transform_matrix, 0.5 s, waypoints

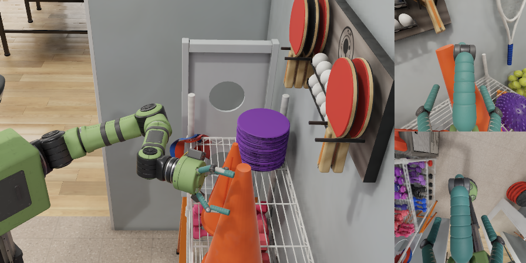R 507 -213 63, 0 0 -100, 0 -100 0, 102. L 659 341 296, 94 34 2, 33 -93 18, 102. Camera 1144 -315 1031, -56 60 -58, 72 69 2
right matrix: 1.000 0.000 0.001 0.507 0.000 -1.000 0.000 -0.213 0.001 0.000 -1.000 0.063; gripper: 0.102
left matrix: -0.084 0.327 0.941 0.659 0.162 -0.928 0.336 0.341 0.983 0.181 0.025 0.296; gripper: 0.102

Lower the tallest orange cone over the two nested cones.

right matrix: 1.000 0.000 0.000 0.507 0.000 -1.000 0.000 -0.213 0.000 0.000 -1.000 0.063
left matrix: -0.085 0.325 0.942 0.687 0.162 -0.928 0.335 0.351 0.983 0.181 0.026 0.297
